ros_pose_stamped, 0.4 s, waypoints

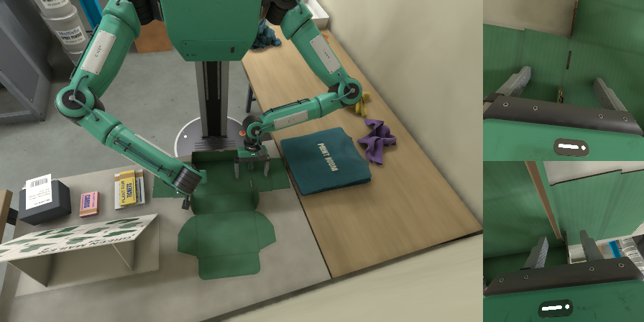R 524 -116 36, -51 0 -86, -1 -100 1, 56. L 526 123 18, 47 0 -88, 0 -100 0, 110. Base. Camera 957 -41 863, -50 13 -85, 13 99 8
right_pose: {position: {x: 0.5237, y: -0.1158, z: 0.0363}, orientation: {x: 0.965, y: -0.007, z: -0.264, w: 0.003}}
right_gripper: {position: 0.0562}
left_pose: {position: {x: 0.5264, y: 0.1229, z: 0.0181}, orientation: {x: 0.970, y: -0.002, z: 0.244, w: 0.000}}
left_gripper: {position: 0.1098}
base: {forward: 0.0000, left: 0.0000, turn_left: 0.000}

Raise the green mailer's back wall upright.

right_pose: {position: {x: 0.6010, y: -0.1198, z: 0.0532}, orientation: {x: 0.962, y: -0.006, z: -0.272, w: 0.003}}
right_gripper: {position: 0.0595}
left_pose: {position: {x: 0.5256, y: 0.1230, z: 0.0102}, orientation: {x: 0.968, y: -0.001, z: 0.250, w: -0.002}}
left_gripper: {position: 0.1100}
base: {forward: -0.0001, left: 0.0000, turn_left: 0.000}
